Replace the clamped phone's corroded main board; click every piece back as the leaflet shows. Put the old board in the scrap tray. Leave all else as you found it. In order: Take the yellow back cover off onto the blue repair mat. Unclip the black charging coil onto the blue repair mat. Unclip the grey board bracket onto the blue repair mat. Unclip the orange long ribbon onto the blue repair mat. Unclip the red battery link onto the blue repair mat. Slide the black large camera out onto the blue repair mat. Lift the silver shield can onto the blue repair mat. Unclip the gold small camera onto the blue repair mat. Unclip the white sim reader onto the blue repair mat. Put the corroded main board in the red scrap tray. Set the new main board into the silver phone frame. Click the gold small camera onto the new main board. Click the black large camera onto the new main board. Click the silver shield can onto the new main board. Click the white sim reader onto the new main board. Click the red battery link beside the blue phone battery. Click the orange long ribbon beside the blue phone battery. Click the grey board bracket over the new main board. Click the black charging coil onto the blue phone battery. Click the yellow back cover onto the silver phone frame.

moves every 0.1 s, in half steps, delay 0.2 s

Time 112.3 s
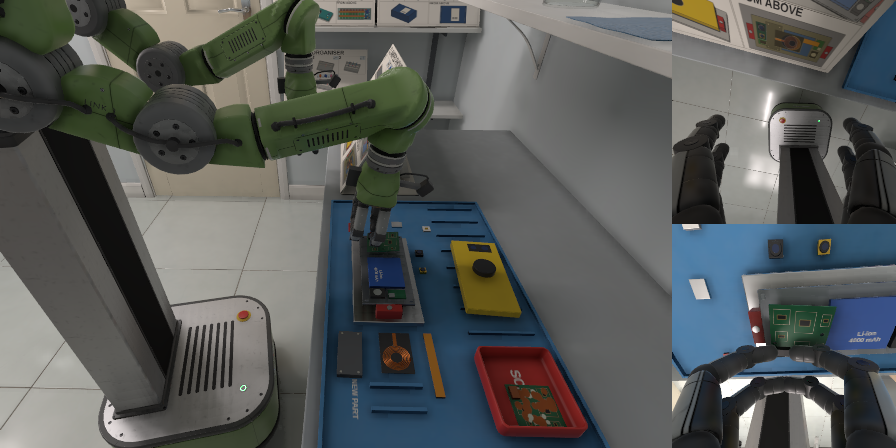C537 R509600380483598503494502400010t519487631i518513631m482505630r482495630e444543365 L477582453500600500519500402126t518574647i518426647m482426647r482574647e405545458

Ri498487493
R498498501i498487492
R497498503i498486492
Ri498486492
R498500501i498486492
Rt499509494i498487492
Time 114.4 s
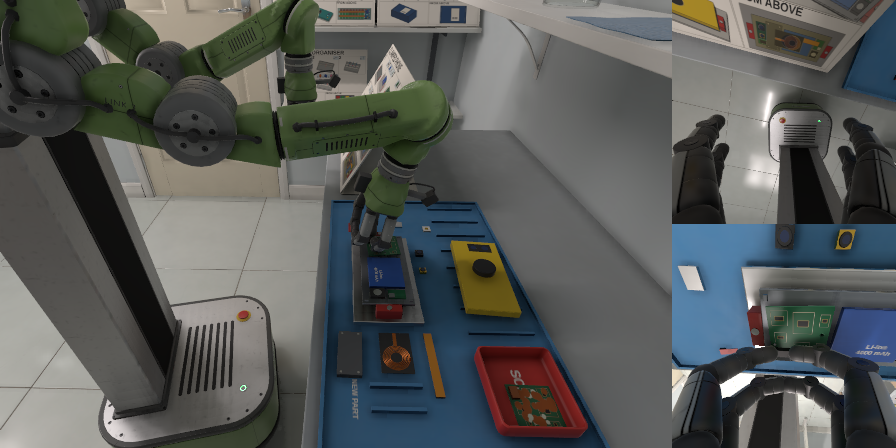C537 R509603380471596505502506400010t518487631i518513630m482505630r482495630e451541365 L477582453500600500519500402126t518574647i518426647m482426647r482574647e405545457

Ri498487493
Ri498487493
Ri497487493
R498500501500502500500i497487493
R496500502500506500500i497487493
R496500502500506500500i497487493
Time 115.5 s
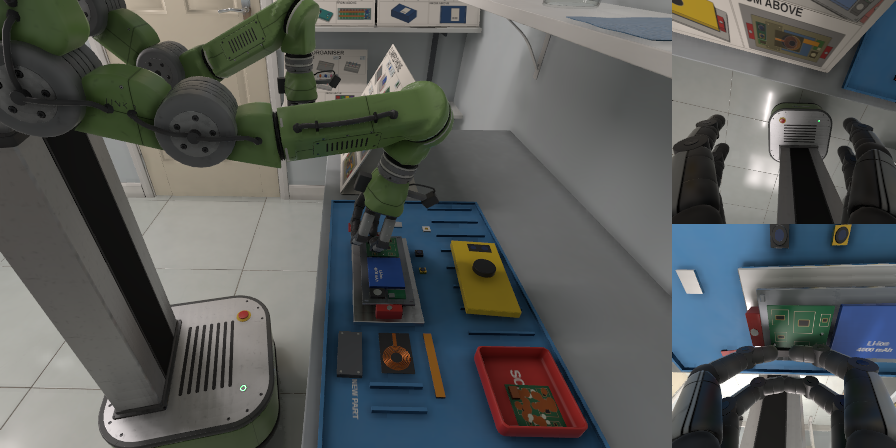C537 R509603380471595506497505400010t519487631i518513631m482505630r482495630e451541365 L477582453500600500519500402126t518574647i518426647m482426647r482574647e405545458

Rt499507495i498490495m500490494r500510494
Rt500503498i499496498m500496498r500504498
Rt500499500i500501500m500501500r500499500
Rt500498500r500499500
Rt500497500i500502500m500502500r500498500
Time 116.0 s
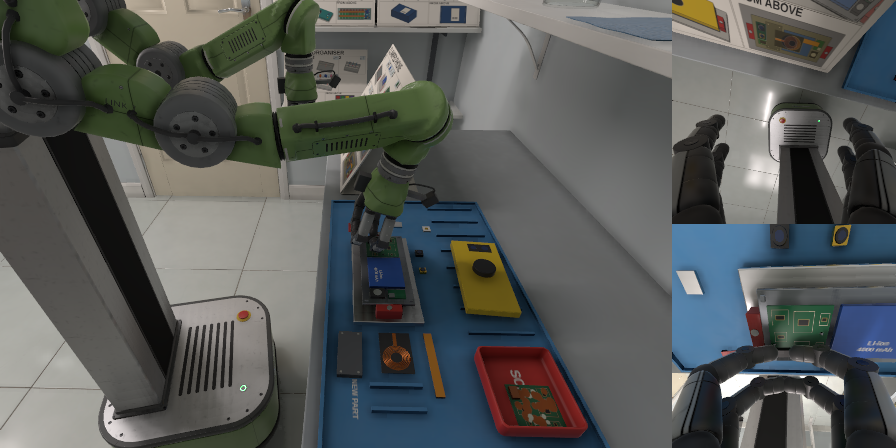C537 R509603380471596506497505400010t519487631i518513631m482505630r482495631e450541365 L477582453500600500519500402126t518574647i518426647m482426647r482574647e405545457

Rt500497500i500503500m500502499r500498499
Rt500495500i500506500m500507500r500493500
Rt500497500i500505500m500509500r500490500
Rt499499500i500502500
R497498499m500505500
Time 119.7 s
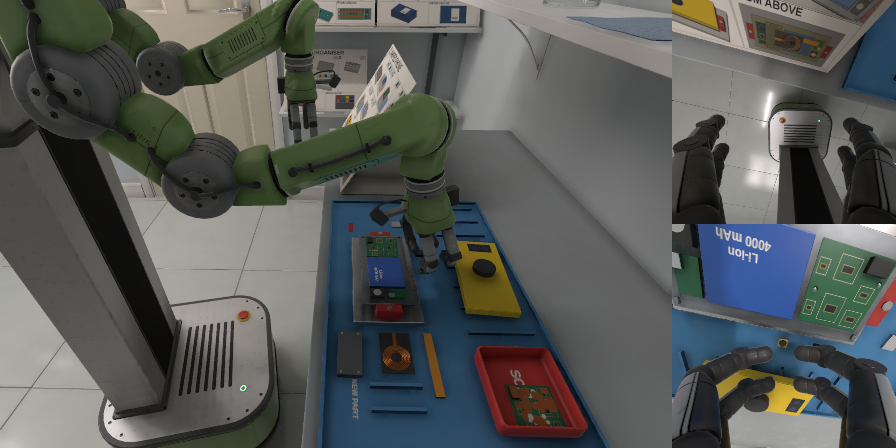C537 R538604368521598503482501598020t518482631i518518631m482517630r482482631e450559362 L477582453500600500519500402126t518574647i518426647m482426647r482574647e405545458

R501508497500512500500
hold
hold
R500506500500500500500t500501500r500501500
R501514502t500503498i500496498m500496498r500504498
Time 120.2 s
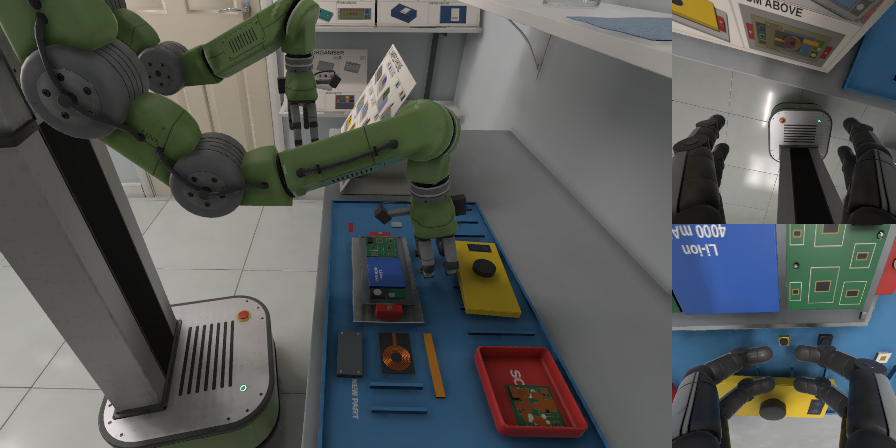C537 R541607367521598499503501600020t518482631i518518631m482517630r482482631e451559363 L477582453500600500519500402126t518574647i518426647m482426647r482574647e405545458

R501516502t500502500i500498500m500499500r500502500
R498514501t500503499i500496498m500496499r500504498
R498510501t500505498i500493497m500493497r500507497
R497508499t500500501i500501501m500501501r500499501
Rt500498501
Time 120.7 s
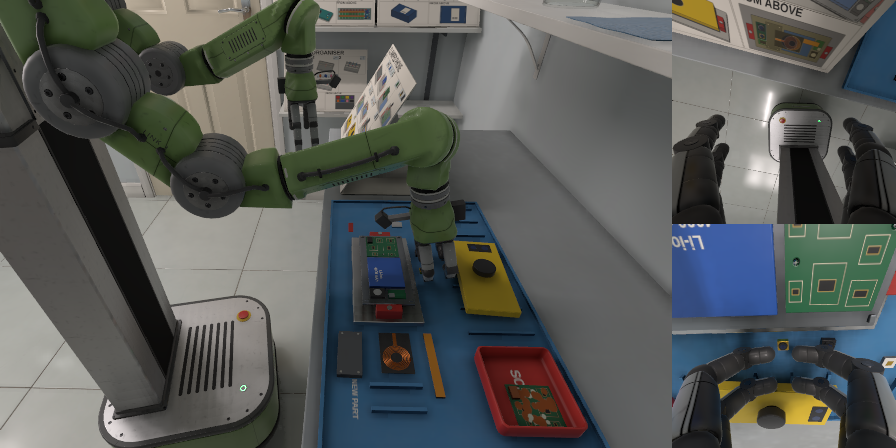C537 R541610368521598499503501600015t518484630i518515630m482515630r482485630e452560363 L477582453500600500519500402126t518574647i518426647m482426647r482574647e405545458

hold
R498498501m500502501
Rr500499500
Rt500504500i500497500m500497500r500503500
Rt500506500i500495500m500495500r500505500
Ri500495500m500495500r500505500
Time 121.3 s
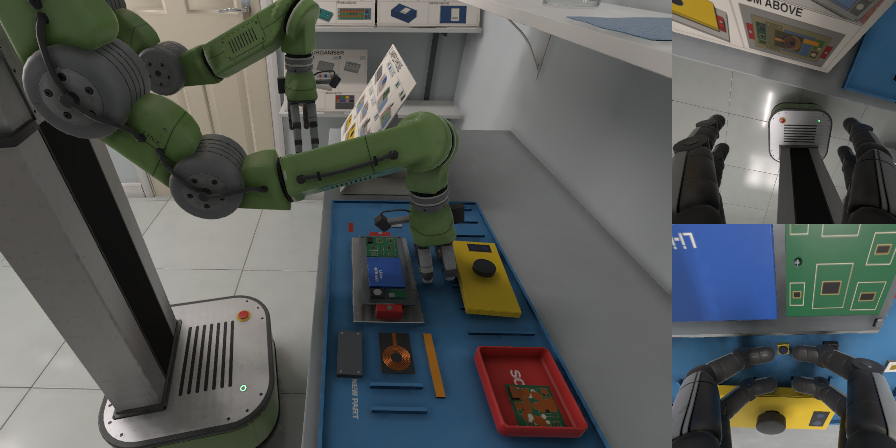C537 R541611367521598499503501600016t518484631i518516631m482516631r482484631e451560363 L477582453500600500519500402126t518574647i518426647m482426647r482574647e405545458

Rt500504500i500495500m500495500r500505500
Rt500503500i500495500m500495500r500506500
Rt500498500i500499500m500495500
Ri500500499m500495500r500505500
Rt500502498i500496497m500498498r500502498
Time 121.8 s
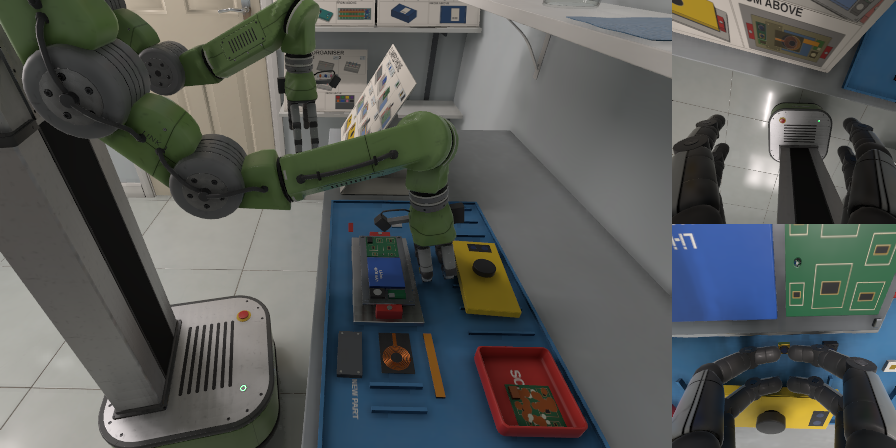C537 R541611368521598499503501600006t518490631i518512631m482510631r482490631e451560363 L477582453500600500519500402126t518574647i518426647m482426647r482574647e405545458

Rt500505497i500492496m500495496r500505496
Rt500508496i500489494m500492494r500508493
Rr500508495
hold
hold
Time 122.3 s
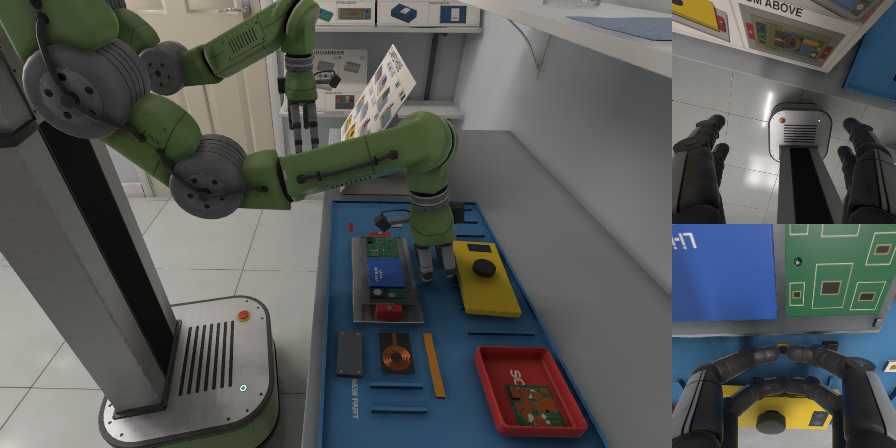C537 R541611368521598499503501600006t518489631i518511631m482506629r482494630e451560363 L477582453500600500519500402126t518574647i518426647m482426647r482574647e405545458

R498496501
R498492501
R498488501
R497484499
R496478502
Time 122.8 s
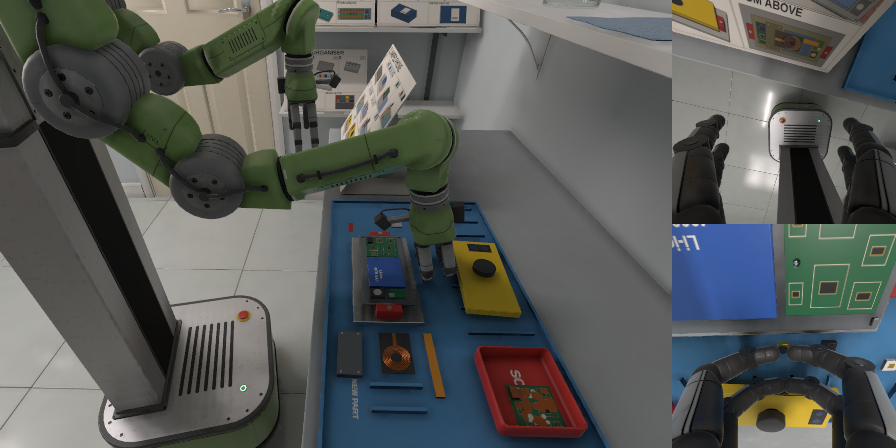C537 R541611368521598499503501600006t518489631i518511631m482506629r482494629e451560363 L477582453500600500519500402126t518574647i518426647m482426647r482574647e405545458

R493470503
R480462514
R462458524
R444464536
R432472544
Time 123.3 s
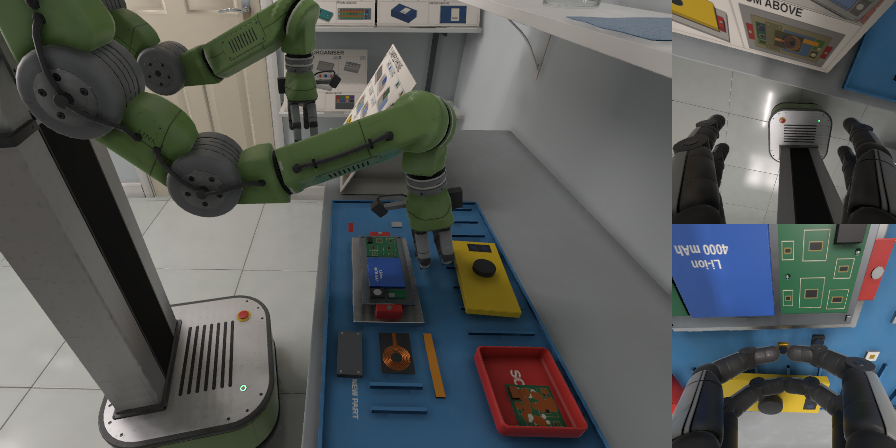C537 R538604369521598499503501600006t518489631i518511631m482506629r482494629e450559363 L477582453500600500519500402126t518574647i518426647m482426647r482574647e405545458

R436486542501502502500
R446496536
R463504525
R478506514
R489506505
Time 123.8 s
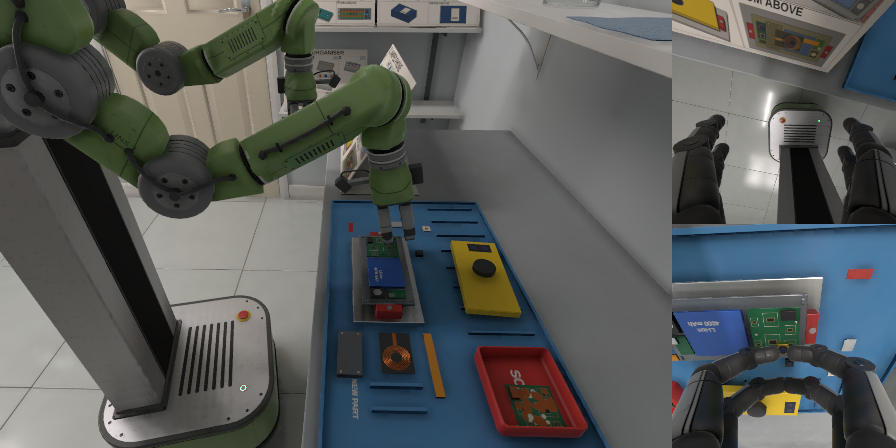C537 R524599379521598499504500600006t518489631i518511631m482506629r482494629e439561364 L477582453500600500519500402126t518574647i518426647m482426647r482574647e405545458

hold
R498498501
hold
R498500501
R498506501500498500500
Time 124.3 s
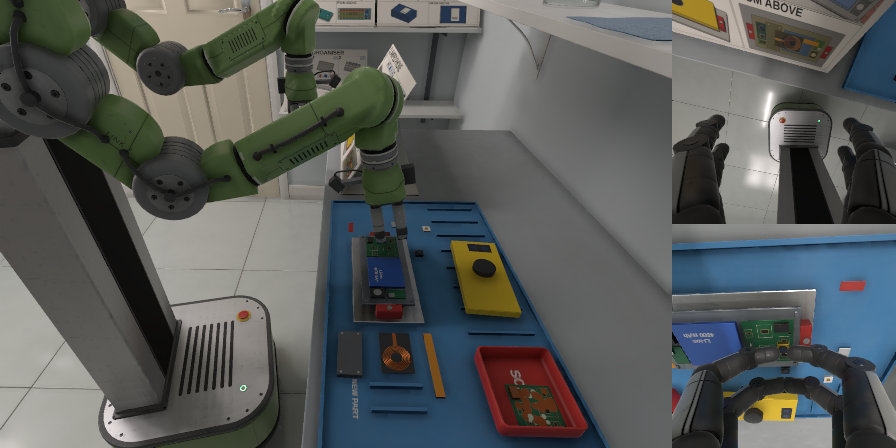C537 R522600380521598499504500600006t518489631i518511631m482506629r482494629e437562364 L477582453500600500519500402126t518574647i518426647m482426647r482574647e405545457

R498512501
R498512501
R498510501
R497510499
R497512499
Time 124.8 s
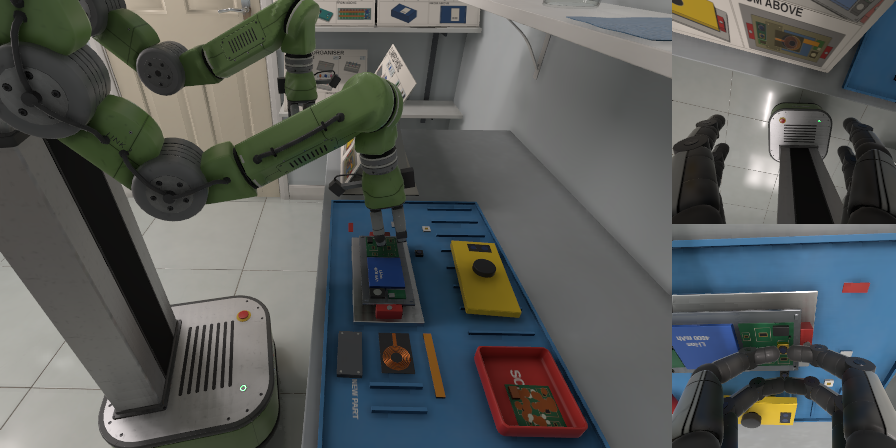C537 R522602380521598499503500600006t518489631i518511631m482506629r482494629e437562364 L477582453500600500519500402126t518574647i518426647m482426647r482574647e405545458

R497514499
R497516499
R497516499
R496512500
R496504500
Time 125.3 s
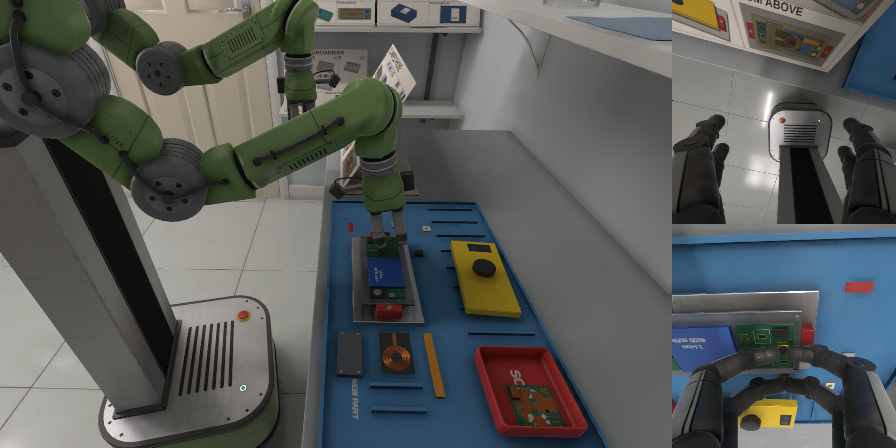C537 R522603380521598499503500600006t518489630i518511630m482506629r482494629e437562364 L477582453500600500519500402126t518574647i518426647m482426647r482574647e405545457

R496496500
hold
R496496500
hold
hold
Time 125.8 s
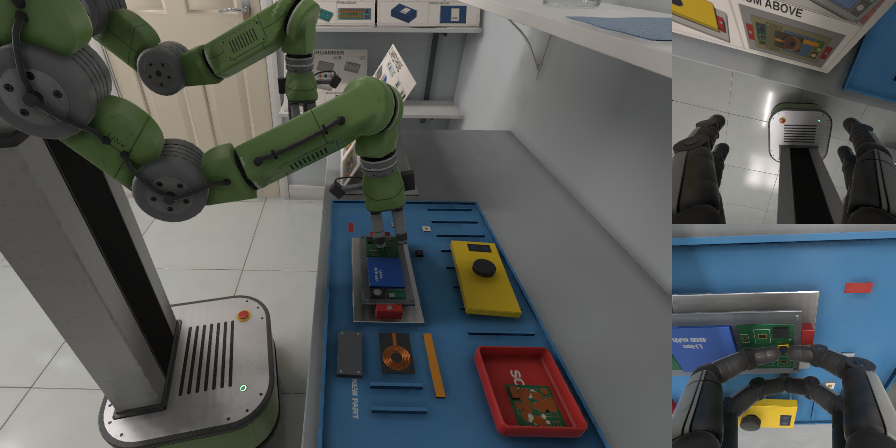C537 R522603380520598499503500600006t518489631i518511631m482506629r482494629e436562364 L477583453500600500519500402126t518574647i518426647m482426647r482574647e405545457

Rt500506497i500491496m500495497r500506497
Rt500502499i500497499m500498499r500502499
Rt500499500i500501500m500501500r500499500
R498498501t500498500i500502500
Rt500497500i500503500m500502500r500498500
Rt500495499i500505499m500507500r500493500
Rt500496499m500508500r500492500
Rm500507501r500493501
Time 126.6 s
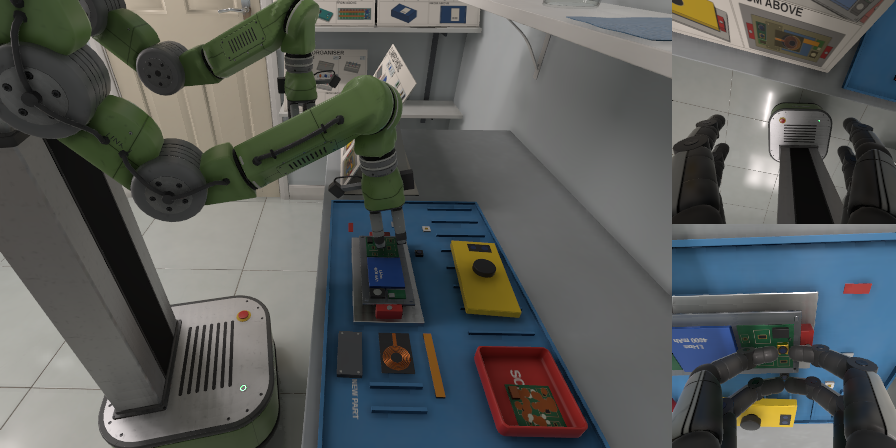C537 R522603380521598499503500600009t518487631i518512632m482508629r482493630e436562364 L477582453500600500519500402126t518574647i518426647m482426647r482574647e405545458

Ri500501500
hold
Rt500501500
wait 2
R497492499
R502486499
R515484500
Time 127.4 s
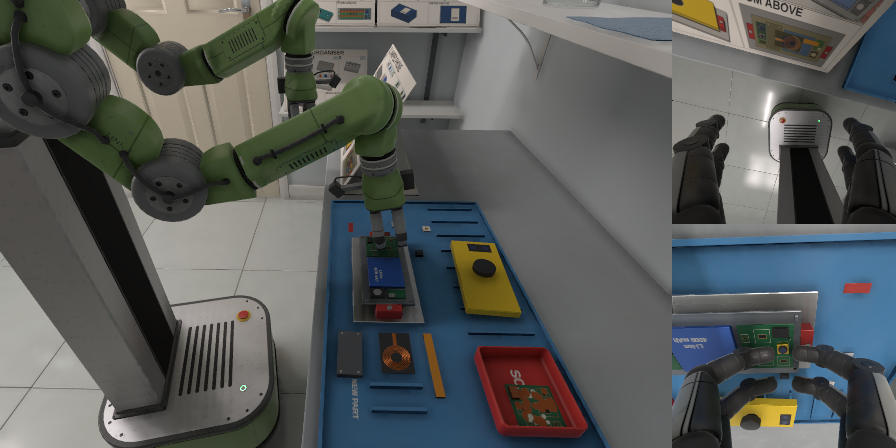C537 R522603380521598499503500600016t518484630i518516631m482516630r482485631e436562364 L477582453500600500519500402126t518574647i518426647m482426647r482574647e405545458

R532488499
R556500499
R573512497
R573520496
R558524498
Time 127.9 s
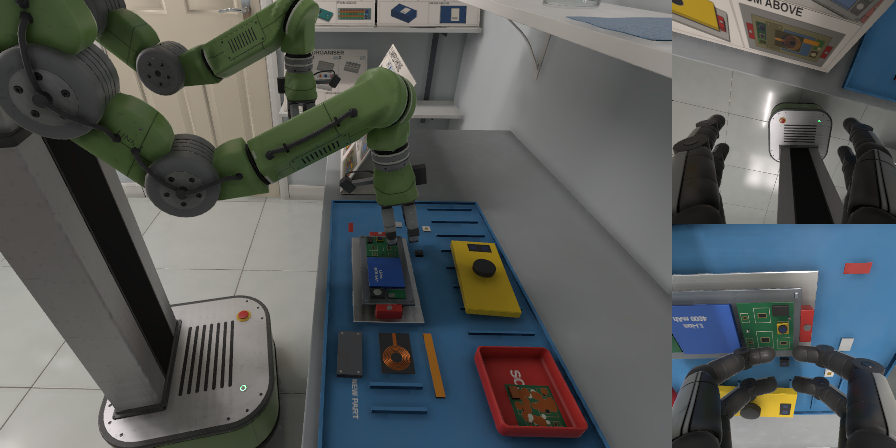C537 R526600380521598499503500600016t518484630i518516631m482516630r482485631e443561365 L477582453500600500519500402126t518574647i518426647m482426647r482574647e405545457

R537522499
R517518499
R504510500
R500502500
hold
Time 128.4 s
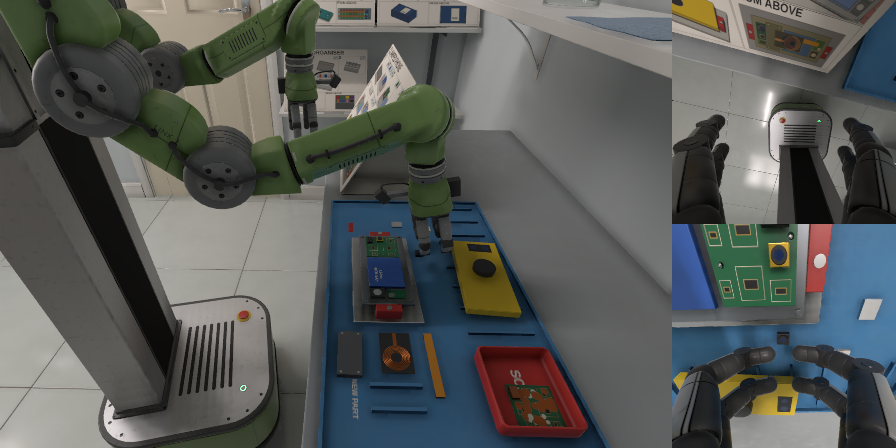C537 R541606380520598499503500600016t518484630i518516631m482516630r482485631e454558367 L477583453500600500519500402126t518574647i518426647m482426647r482574647e404545458

hold
R497508499500506500500
R497516497500510500500
R497518499
R498512501
R498508501
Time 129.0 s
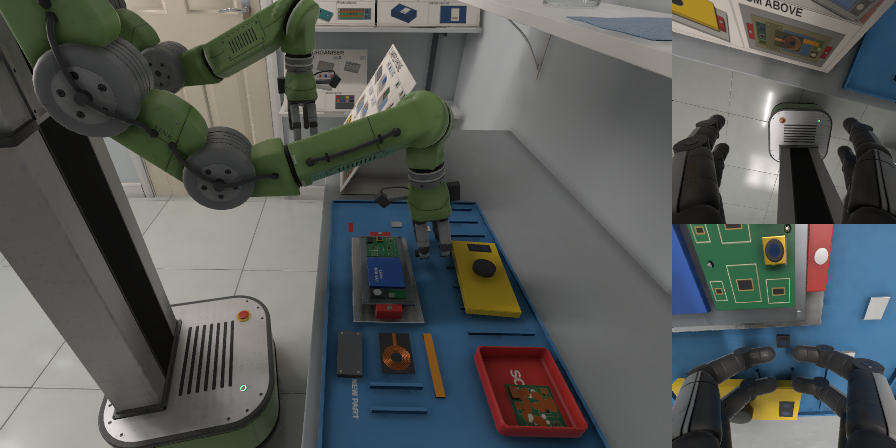C537 R542609379520598498506500600016t518484630i518516631m482516630r482485631e454559367 L477582453500600500519500402126t518574647i518426647m482426647r482574647e405545458

R497506499
R497504499
hold
hold
hold
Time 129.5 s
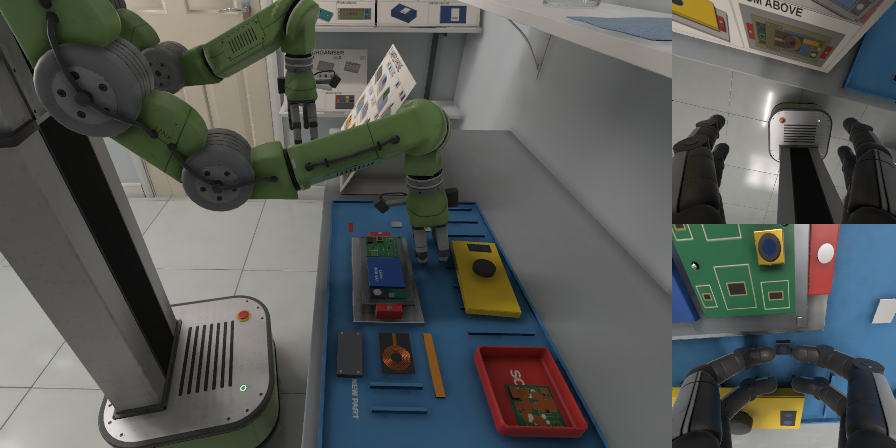C537 R541611379520598498507500600016t518484630i518516631m482516630r482485631e453559367 L477582453500600500519500402126t518574647i518426647m482426647r482574647e405545458

Rt500505500i500495500m500495500r500505500
hold
Ri500495500r500505500
Rt500501500i500498500m500495500r500505500
Rt500499500i500500499m500495500r500505500
R500500500r500505500
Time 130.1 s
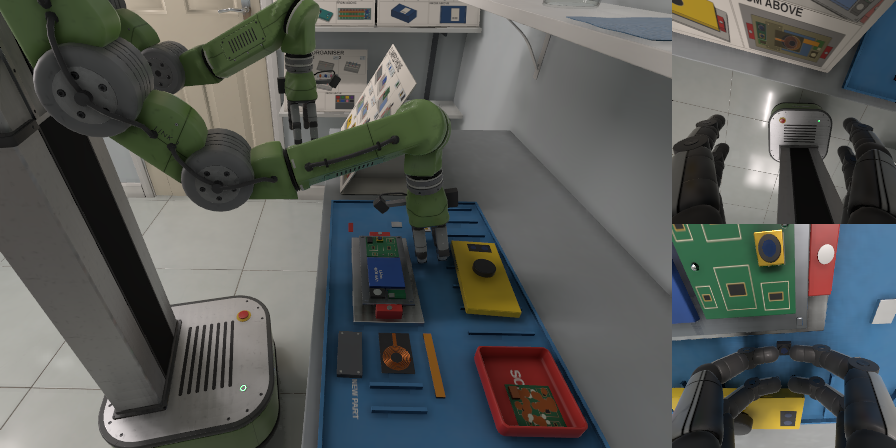C537 R541611379521598498507500600009t518488631i518513631m482511630r482489631e453559367 L477582453500600500519500402126t518574647i518426647m482426647r482574647e405545458

Rm500495500r500504500
Rt500503498i500496498m500498498r500503498
Rt500506497i500492497m500494496r500506496
Rt500501500i500500501m500499499r500501499
Rt500503498i500496498m500496498r500504498
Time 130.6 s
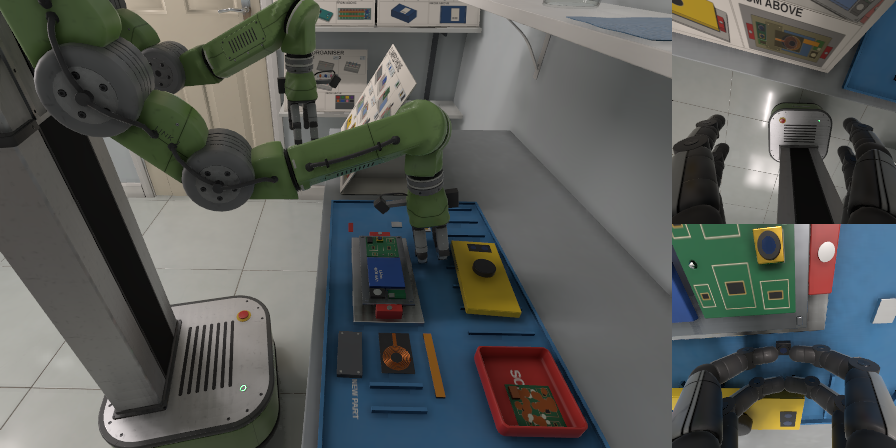C537 R542611379520598498507500600009t518487631i518513630m482507630r482494631e453559367 L477582453500600500519500402126t518574647i518426647m482426647r482574647e405545458

Rt500505497i500493496m500493497r500508496
Rt500507496i500490494m500490495r500510494
hold
hold
hold
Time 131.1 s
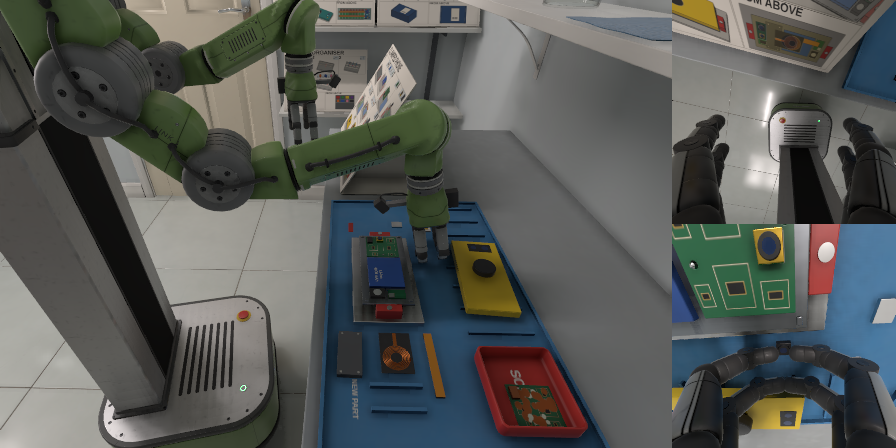C537 R542611379520598498507500600009t518488631i518513631m482506630r482495630e453559367 L477582453500600500519500402126t518574647i518426647m482426647r482574647e405545458

R497496499
R497492499
R498488501
R498484501
R494478501
R487470499
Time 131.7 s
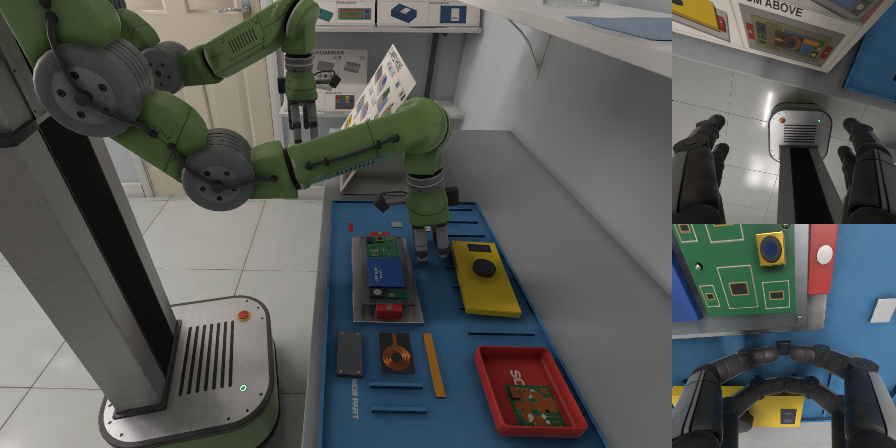C537 R541610379520598498507500600009t518488631i518513631m482506630r482494630e453559367 L477582453500600500519500402126t518574647i518426647m482426647r482574647e405545458

R470462501500498500500
R452456502500496500500
R442462502500496500500
R444474503500496500500
R457492502500496500500
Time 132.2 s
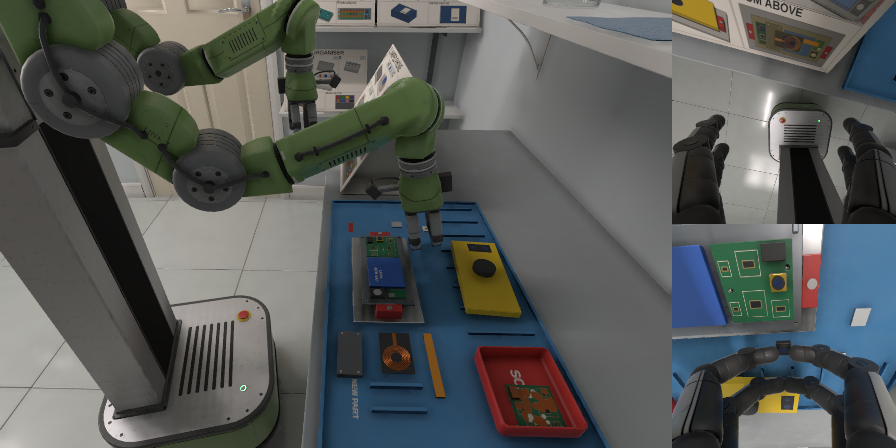C537 R536602379521598499506500600009t518488631i518513631m482506630r482494630e449559366 L477582453500600500519500402126t518574647i518426647m482426647r482574647e405545458

R474504501
hold
R496502500
hold
hold
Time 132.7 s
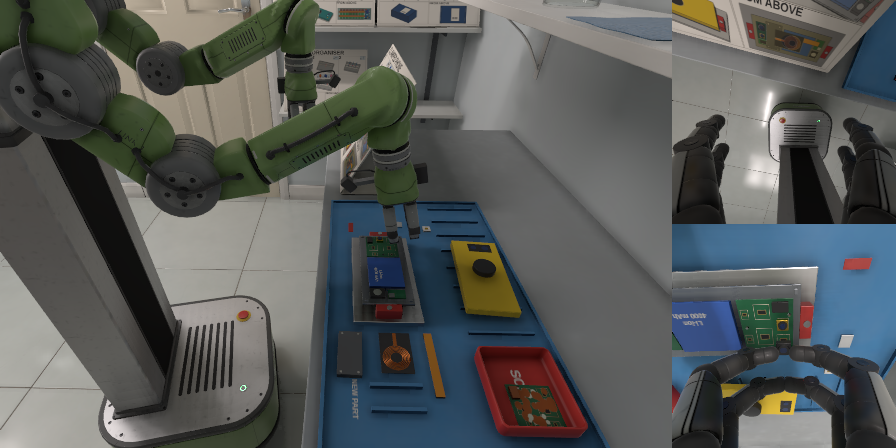C537 R527600380522598499503500600009t518488631i518513631m482506630r482494630e441561365 L477582453500600500519500402126t518574647i518426647m482426647r482574647e405545457

R497504499
R497512499500498500500
R497514499
R498510501
R498510501
